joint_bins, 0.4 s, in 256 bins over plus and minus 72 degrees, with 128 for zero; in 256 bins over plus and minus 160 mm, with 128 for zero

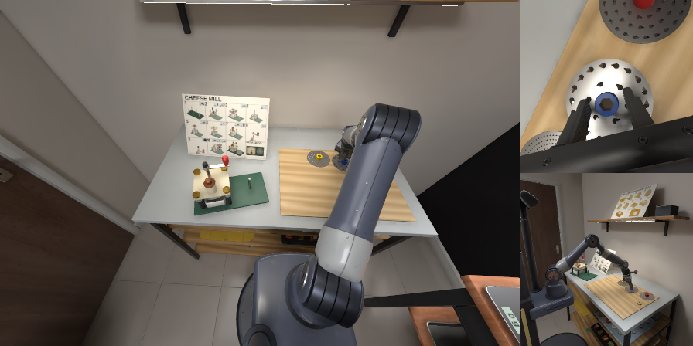R joints 21 56 68 -17 38 -141, 628 -262 29, 25 -29 -93, -75 -66 1, 46. Torso joints 521. Base. Camera 17 155 680, 62 2 -79, 3 -100 0

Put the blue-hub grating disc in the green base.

128 128 128 128 128 128 1 128 128 128 128
